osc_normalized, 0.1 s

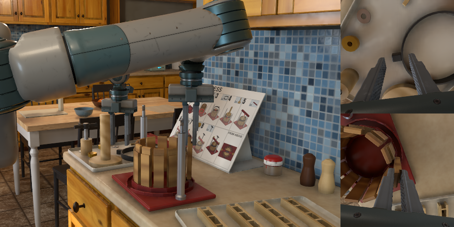R 625 -5 151, 0 0 -100, 83 -55 0, 13. L 597 434 53, 0 0 -100, 70 -71 0, 46. Base. Camera -26 -955 443, 51 84 -18, 85 -52 1

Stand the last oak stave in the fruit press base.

[-0.030, 0.013, -0.001, 0.000, 0.000, 0.000, 0.99, 0.000, 0.000, 0.000, 0.000, 0.000, 0.000, 0.28, 0.000, 0.000, 0.000]
